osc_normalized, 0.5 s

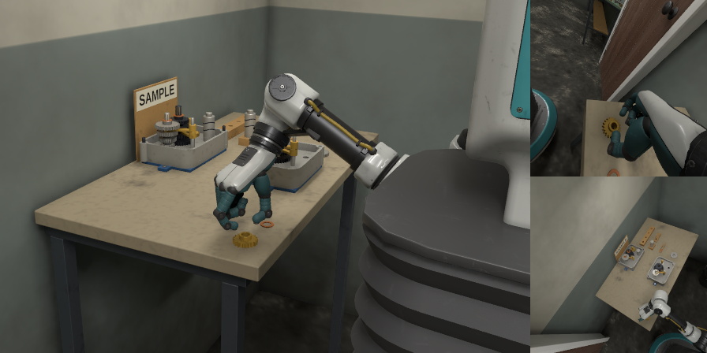R 432 -136 827, -9 4 -100, 42 91 1, 18, tips 17 24 107, 17 70 108, 6 44 74, -10 40 66, -22 39 60. Base. Camera -8 624 1261, 44 -82 -36, -88 -48 4

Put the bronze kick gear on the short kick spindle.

[0.000, -0.006, -0.128, -0.012, 0.005, 0.014, 0.63, 0.000, 0.000, 0.000, 0.000, 0.000, 0.000, 0.000, 0.000, 0.000, 0.000, 0.000, 0.000, 0.000, 0.000, 0.000, 0.000, 0.000, 0.000]
